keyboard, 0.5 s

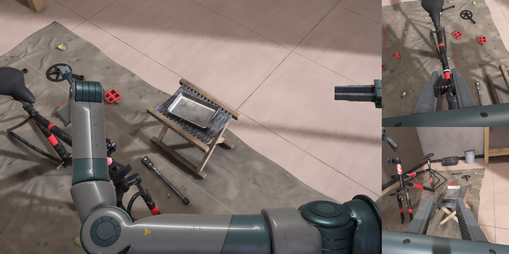R 533 1010 877, -94 26 23, 31 33 89, 45. L -346 893 691, -40 81 43, 68 -5 73, 28. Camera 1596, 1 81 58, 100 -1 0

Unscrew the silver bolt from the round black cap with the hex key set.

L> d4 r1 w4 k8 q31 j6 x28
